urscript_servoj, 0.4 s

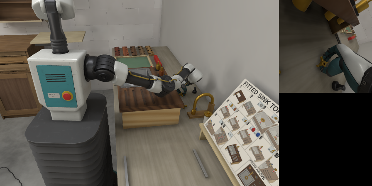R joints 28 58 51 85 -73 -86, 442 -638 17, 16 -16 -97, 72 70 0, 22, tips 15 28 124, 24 65 126, 7 64 125, -10 40 61, -21 40 55. Torso joints 315. Base. Camera -778 -360 786, 84 2 -54, 3 -100 1
servoj([0.4969, 1.0130, 0.8939, 1.4783, -1.2716, -1.4928])
rq_move(198)
set_thumb([0.015, 0.028, 0.124])
set_index([0.024, 0.065, 0.126])
set_middle([0.007, 0.064, 0.125])
set_ring([-0.010, 0.040, 0.061])
set_little([-0.021, 0.040, 0.055])
set_torso([0.315])
set_base([0.000, 0.000, 0.0000])

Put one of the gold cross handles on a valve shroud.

servoj([0.4801, 1.0318, 0.9276, 1.4916, -1.2742, -1.4670])
rq_move(236)
set_thumb([0.017, 0.045, 0.120])
set_index([0.023, 0.056, 0.123])
set_middle([0.006, 0.056, 0.122])
set_ring([-0.010, 0.041, 0.057])
set_little([-0.021, 0.041, 0.052])
set_base([0.000, 0.000, 0.0002])
